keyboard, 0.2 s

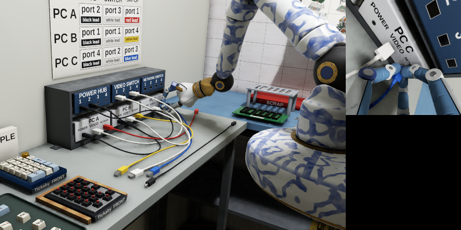R -15 338 1239, -77 48 43, 22 -44 87, 4, tips 0 -14 146, 3 1 140, -12 6 146. Base. Camera 383, 2 29 96, 100 -6 0

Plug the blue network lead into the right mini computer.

> a1 x3 index 1 0 1
